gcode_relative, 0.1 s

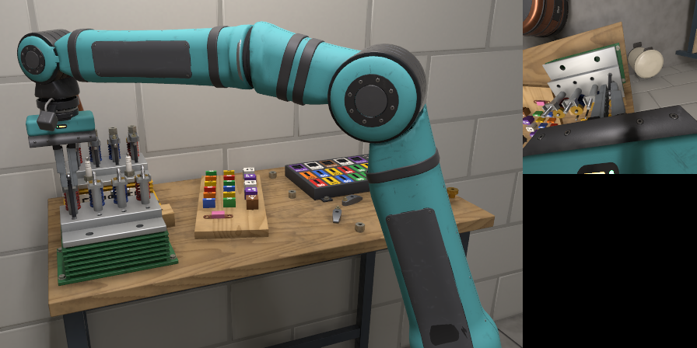R 627 478 184, 0 0 -100, 15 99 0, 6. Base. Camera -335 613 531, 82 -46 -35, -49 -87 0

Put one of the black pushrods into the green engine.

G91 G1 X0.4 Y0.2 Z-6.5 A0.0 B0.0 C0.0 S0.3
